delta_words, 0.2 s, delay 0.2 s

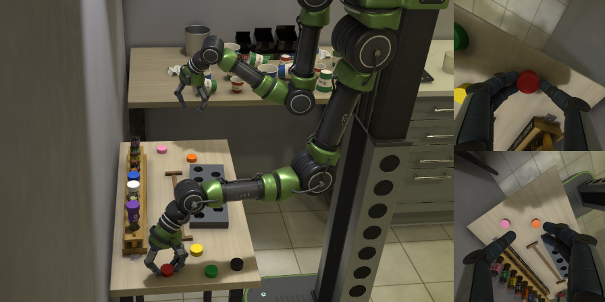R -83 911 1687, 0 100 0, 95 0 -32, 43, tips 0 -31 146, 12 30 146, -12 30 146. L -119 1086 1069, 0 100 0, -87 0 -49, 31, tips 0 24 146, 12 -25 146, -12 -24 147. Base. Camera 1984, 2 54 84, 100 -4 0

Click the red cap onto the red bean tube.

R right 0 open 1t500500500i500500500m500500500 L left 1 up 36 away 2 tipaway 0 close 18t500480492i500516495m500517494 B500500500
